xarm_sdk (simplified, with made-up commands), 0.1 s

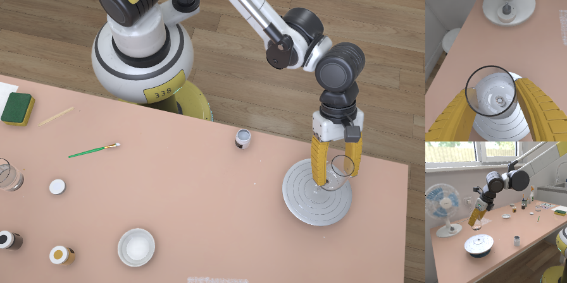R 696 150 204, 53 -16 -83, -29 -96 0, 54. Camera 751 -205 971, -33 21 -92, 54 84 0
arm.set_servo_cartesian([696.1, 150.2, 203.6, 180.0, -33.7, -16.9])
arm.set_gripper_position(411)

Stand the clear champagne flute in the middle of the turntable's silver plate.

arm.set_servo_cartesian([695.6, 150.5, 198.5, 180.0, -33.6, -16.9])
arm.set_gripper_position(343)
